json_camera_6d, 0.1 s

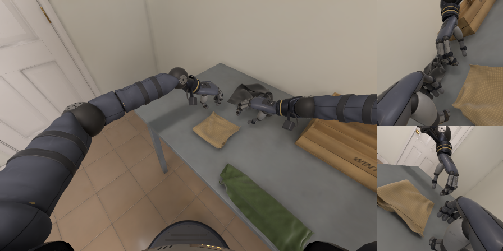R 245 -36 646, -29 43 86, -75 -66 8, 44, tips 15 17 124, 21 77 125, 4 77 126, -13 77 122, -27 79 109. L 106 -96 673, 21 48 85, -94 34 4, 34, tips 15 -22 124, 21 -72 125, 4 -71 125, -13 -72 122, -28 -74 109. Base. Head 0 50. Camera 535, 0 -64 -77
{"right": {"position": [0.245, -0.036, 0.646], "rotation": [-0.601, 0.616, -0.509, -0.746, -0.661, 0.081], "gripper": 0.044, "thumb": [0.015, 0.017, 0.124], "index": [0.021, 0.077, 0.125], "middle": [0.004, 0.077, 0.126], "ring": [-0.013, 0.077, 0.122], "little": [-0.027, 0.079, 0.109]}, "left": {"position": [0.106, -0.096, 0.673], "rotation": [0.273, 0.807, -0.524, -0.939, 0.342, 0.037], "gripper": 0.034, "thumb": [0.015, -0.022, 0.124], "index": [0.021, -0.072, 0.125], "middle": [0.004, -0.071, 0.125], "ring": [-0.013, -0.072, 0.122], "little": [-0.028, -0.074, 0.109]}, "base": [0.000, 0.000, 0.000], "head": [0.001, 0.873]}

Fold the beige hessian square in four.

{"right": {"position": [0.241, -0.033, 0.645], "rotation": [-0.498, 0.671, -0.549, -0.837, -0.537, 0.104], "gripper": 0.045, "thumb": [0.015, 0.017, 0.124], "index": [0.021, 0.076, 0.125], "middle": [0.004, 0.076, 0.125], "ring": [-0.013, 0.077, 0.122], "little": [-0.028, 0.079, 0.109]}, "left": {"position": [0.113, -0.092, 0.682], "rotation": [0.176, 0.815, -0.552, -0.967, 0.247, 0.057], "gripper": 0.035, "thumb": [0.015, -0.021, 0.124], "index": [0.021, -0.072, 0.125], "middle": [0.004, -0.072, 0.125], "ring": [-0.013, -0.072, 0.122], "little": [-0.028, -0.075, 0.109]}, "base": [0.000, 0.000, 0.000], "head": [0.001, 0.873]}
